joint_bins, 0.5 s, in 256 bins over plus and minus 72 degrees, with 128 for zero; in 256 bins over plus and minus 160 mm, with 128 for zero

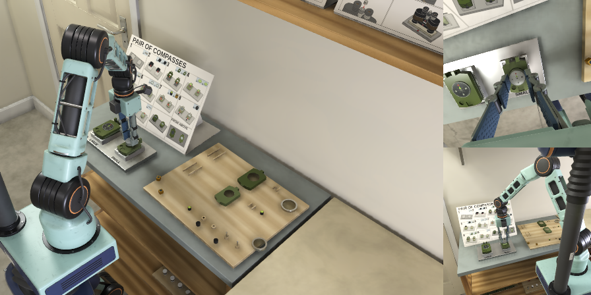R joints -23 28 17 108 -11 46 43, 406 274 81, 0 0 -100, 4 -100 0, 32. Torso joints 352. Base. Camera -271 -859 1147, 53 54 -65, 72 -69 2

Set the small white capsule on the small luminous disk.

129 130 129 129 126 126 130 46 128 128 128 128
